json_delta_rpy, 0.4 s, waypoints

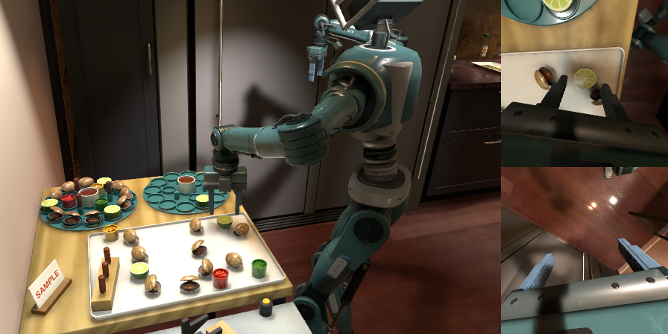R 324 -451 258, 0 0 -100, 0 100 0, 110. L 305 391 61, 0 0 -100, -88 -47 0, 58. Base. Camera -159 1307 671, 36 -83 -42, -91 -41 4

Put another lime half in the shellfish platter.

{"left": {"position": {"x": -0.5, "y": -0.3, "z": -31.0}, "rotation": {"roll": 0.0, "pitch": 0.1, "yaw": -0.5}}, "base": {"forward": 0.0, "left": 0.1, "turn_left": 0.0}}
